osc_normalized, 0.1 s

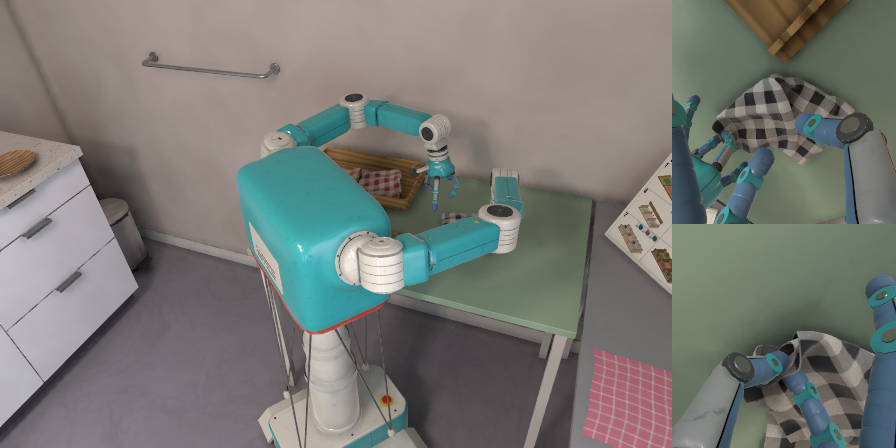R 565 -85 43, -1 0 -100, -32 95 0, 0, tips 0 -4 122, 76 0 122, 0 6 121, -75 0 122. L 468 56 166, 5 -17 -98, -62 76 -17, 26, tips 0 20 123, 95 0 109, 0 -20 123, -90 0 114. Base. Camera -348 -945 1095, 32 71 -62, 88 -47 -9

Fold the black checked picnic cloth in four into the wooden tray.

[0.002, 0.014, 0.005, -0.002, 0.009, 0.020, 1.00, 0.000, 0.000, 0.000, 0.000, 0.000, 0.000, 0.000, 0.000, 0.000, 0.000, 0.000, 0.000, -0.002, 0.010, -0.001, 0.000, 0.000, 0.000, 0.58, 0.000, 0.000, 0.000, 0.000, 0.000, 0.000, 0.000, 0.000, 0.000, 0.000, 0.000, 0.000, 0.000, 0.001, -0.004]
